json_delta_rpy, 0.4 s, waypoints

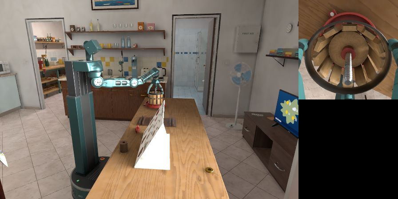R 439 521 159, -1 1 -100, 27 -96 -1, 148, tips 0 -89 149, 77 44 149, -77 44 149. Base. Camera 1108 -1302 635, -36 89 -28, 93 38 0

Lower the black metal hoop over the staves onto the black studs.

{"arm": {"position": {"x": 0.0, "y": 0.0, "z": -34.0}, "rotation": {"roll": -0.1, "pitch": -0.4, "yaw": -0.2}, "grip": 0.99, "thumb": {"thumb_x": 0.0, "thumb_y": 17.0, "thumb_z": 5.7}, "index": {"index_x": -22.0, "index_y": -16.0, "index_z": 7.0}, "middle": {"middle_x": 20.1, "middle_y": -14.1, "middle_z": 7.2}}, "base": {"forward": -0.2, "left": 0.0, "turn_left": 0.0}}
